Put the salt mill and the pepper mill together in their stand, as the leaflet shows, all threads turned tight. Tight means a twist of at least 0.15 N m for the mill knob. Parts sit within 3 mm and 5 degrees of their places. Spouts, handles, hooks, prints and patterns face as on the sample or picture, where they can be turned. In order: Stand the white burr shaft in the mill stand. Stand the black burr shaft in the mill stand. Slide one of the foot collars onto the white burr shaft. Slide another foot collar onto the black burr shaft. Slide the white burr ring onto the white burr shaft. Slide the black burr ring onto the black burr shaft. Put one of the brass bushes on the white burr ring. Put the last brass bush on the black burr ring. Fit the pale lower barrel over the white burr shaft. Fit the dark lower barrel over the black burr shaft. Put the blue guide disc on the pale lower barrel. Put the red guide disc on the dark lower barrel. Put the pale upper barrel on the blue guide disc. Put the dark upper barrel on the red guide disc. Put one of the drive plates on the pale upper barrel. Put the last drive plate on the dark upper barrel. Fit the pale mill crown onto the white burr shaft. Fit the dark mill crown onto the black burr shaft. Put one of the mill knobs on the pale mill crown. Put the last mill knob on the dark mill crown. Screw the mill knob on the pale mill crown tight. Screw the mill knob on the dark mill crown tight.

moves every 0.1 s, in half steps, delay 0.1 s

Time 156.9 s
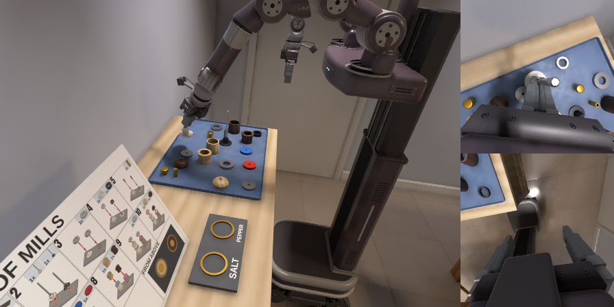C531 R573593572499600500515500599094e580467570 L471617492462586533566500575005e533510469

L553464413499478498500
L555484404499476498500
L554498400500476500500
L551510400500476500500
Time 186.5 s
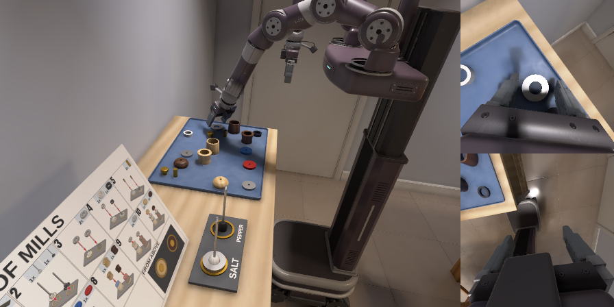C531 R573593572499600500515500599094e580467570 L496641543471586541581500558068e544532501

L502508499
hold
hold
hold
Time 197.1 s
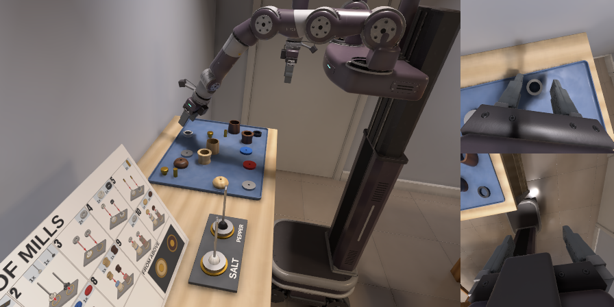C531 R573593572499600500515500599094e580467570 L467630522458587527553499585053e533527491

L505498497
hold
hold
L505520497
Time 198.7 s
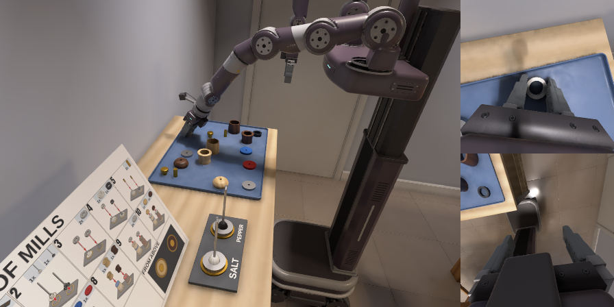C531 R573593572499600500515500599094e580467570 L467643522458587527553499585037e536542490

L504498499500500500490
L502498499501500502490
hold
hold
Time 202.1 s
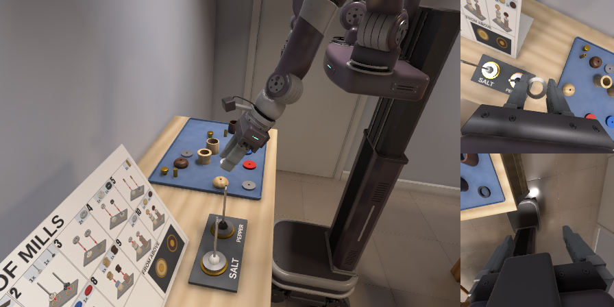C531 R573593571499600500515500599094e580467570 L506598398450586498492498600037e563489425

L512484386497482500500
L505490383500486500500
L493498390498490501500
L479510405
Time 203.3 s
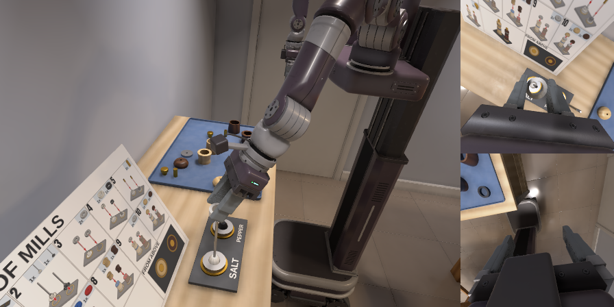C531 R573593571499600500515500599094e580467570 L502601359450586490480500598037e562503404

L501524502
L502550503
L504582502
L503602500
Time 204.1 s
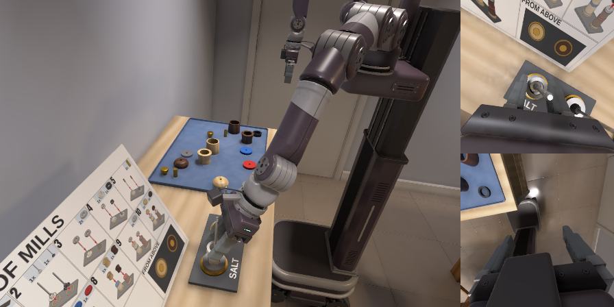C531 R573593571499600500515500599094e580467570 L501631360451587491481499598037e561529402

L504528502
L503512500
L501504502
hold
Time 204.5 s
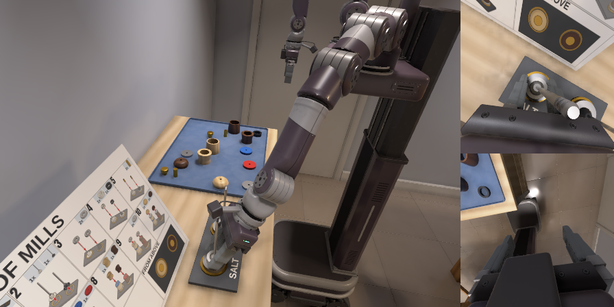C531 R573593571499600500515500599094e580467570 L501637360450586491481500598037e561538403

hold
hold
L502498503500500500511
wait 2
L503496500
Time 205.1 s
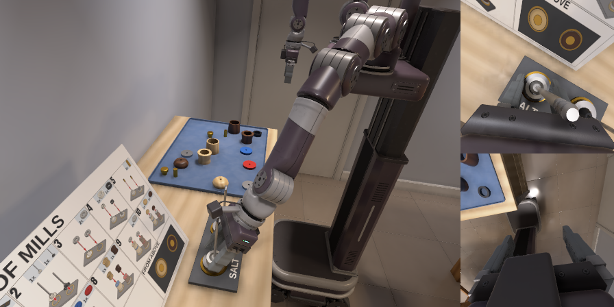C531 R573593571499600500515500599094e580467570 L501637360451586491481500598048e561538403

hold
L515490504
L531480510
L555466522
L576456537
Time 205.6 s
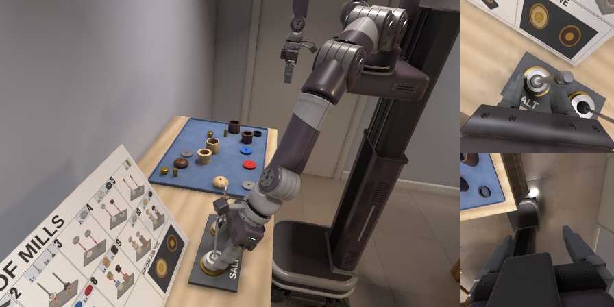C531 R572593571499600500515500599094e580467570 L508634361450586490480500598048e564530402

L584454556502504499500
L581458572502510499500
L571466589502520499500
L558474601502528499500
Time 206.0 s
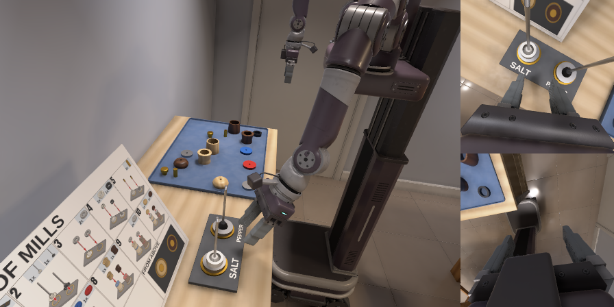C531 R573593571499600500515500599094e580467570 L524625375450586493487500599048e572515407

L545482608502534499500
L535488615502538499500
L528492618502538499500
L523496621503538500500
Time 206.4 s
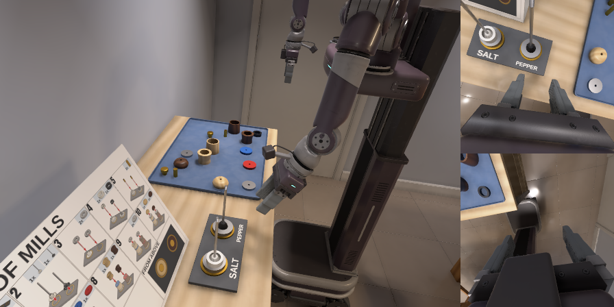C531 R573593571499600500515500599094e580467570 L531623395450587504509500600048e575509413

L517500620503540500500
L514500620503540500500
L512502619501538502500
L510504621500538500500
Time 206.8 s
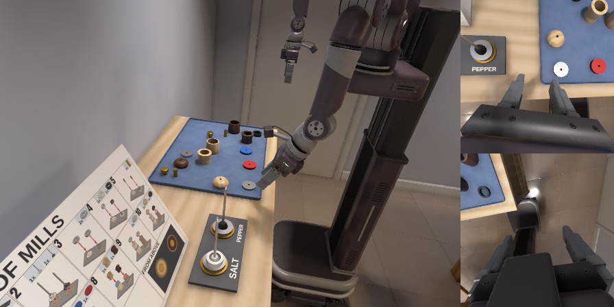C531 R573593571499600500515500599094e580467570 L535623421453586518536500593048e575506422

L509504619500538500500e475500547
L509506619503538500505e467500543
L510508621503538500500e459504546
L509508619503538500500e458506555
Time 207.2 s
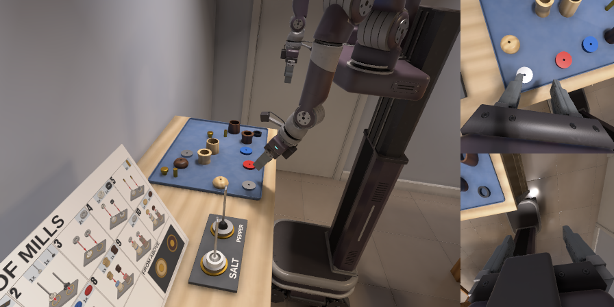C531 R573593571499600500515500599094e580467570 L536624446460587530560500580053e570506433

L508506617501538502500e457506560
L508506617501538502500e461506570
L509506619501538502500
L508506615501538502500
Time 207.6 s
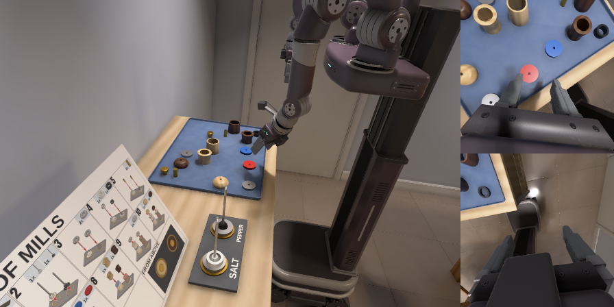C531 R573593571499600500515500599094e580467570 L538626471470587540580501560053e561507447

L509506616503540500500
L510506613503538500500
L510506613500536500500
L511504615501536502500
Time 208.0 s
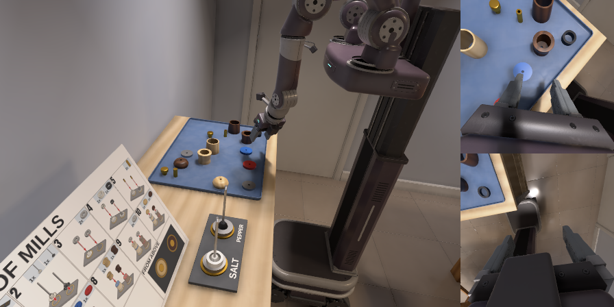C531 R573593572499600500515500599094e580467570 L539628498483587546594501533053e557509470

L511504615503530500500
L510504611503520500500
L508504605503512500500
L509502595
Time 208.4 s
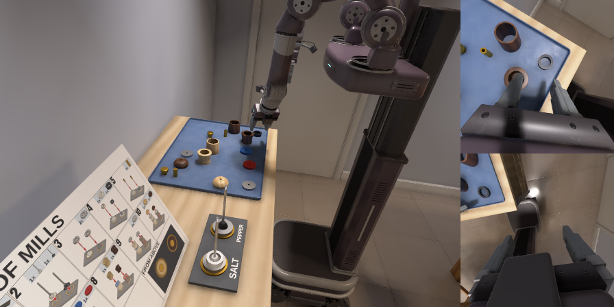C531 R573593572499600500515500599094e580467570 L541630522491587549598501518053e558512488

L507502571500502500500
L505500545
L503498522
hold
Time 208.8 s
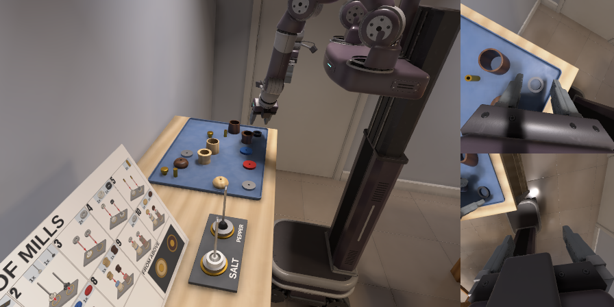C531 R573593572499600500515500599094e580467570 L542630533491587549599501517053e561513495

hold
hold
hold
L500500500
hold
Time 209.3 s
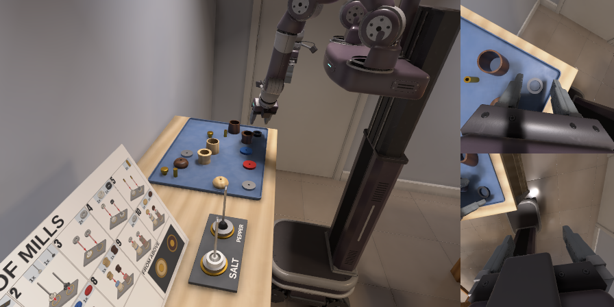C531 R573593572499600500515500599094e580467570 L542630533491587549599501517053e561513495

hold
hold
L502520499
L500542500503500500500
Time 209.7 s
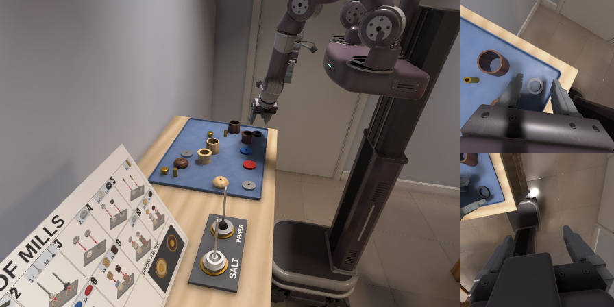C531 R573593572499600500515500599094e580467570 L542632534491587549599501517053e561515496

L500552500
L502550499
L503534498500500500500
L503516498
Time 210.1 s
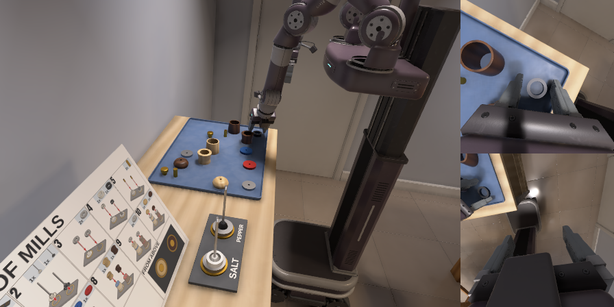C531 R572593572499600500515500599094e580467570 L542642534492586550599500516053e559525496

hold
hold
hold
L502498499500500500460
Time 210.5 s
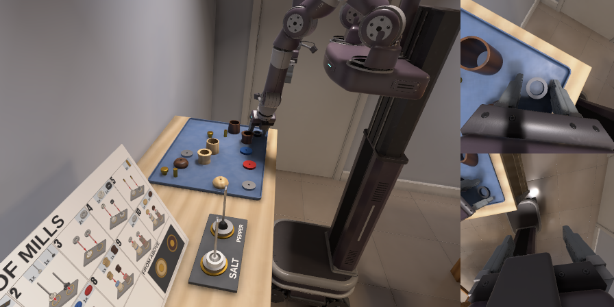C531 R573593572499600500515500599094e580467570 L542643534491586550599500516053e560526496

L502500499500500500460
L502500499500500500460
L502500499500500500490
L502500499500500500490
L502500499500500500490
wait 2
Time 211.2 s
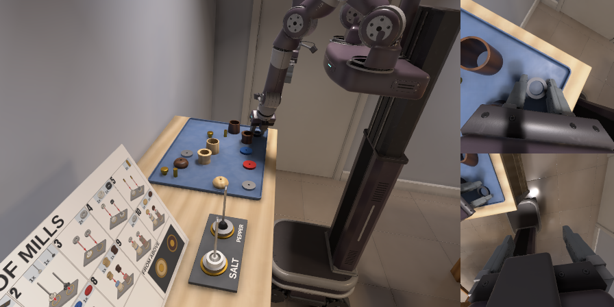C531 R573593572499600500515500599094e580467570 L542643534492586550599500516038e559526496

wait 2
L501484494
L500462490
L495438472
L491422450500496500500
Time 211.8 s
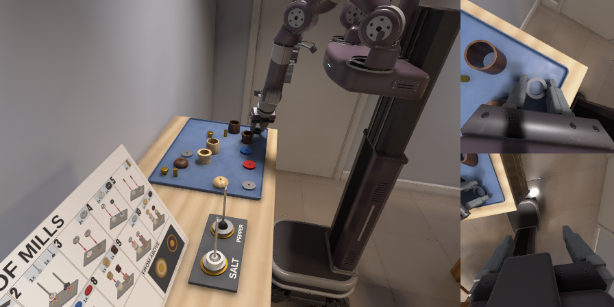C531 R573593572499600500515500599094e580467570 L541636531491586550599500517038e559518493

L484420430500488500500
L481428415500480500500
L477436406499474498500
L476444404499470498500
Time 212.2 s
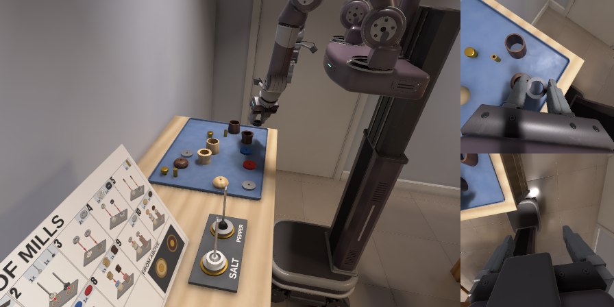C531 R573593572499600500515500599094e580467570 L537620514484586549595501530038e559502480

L475450400499466498500
L474454395500464500500
L473458394500466500500
L474462395497466500500
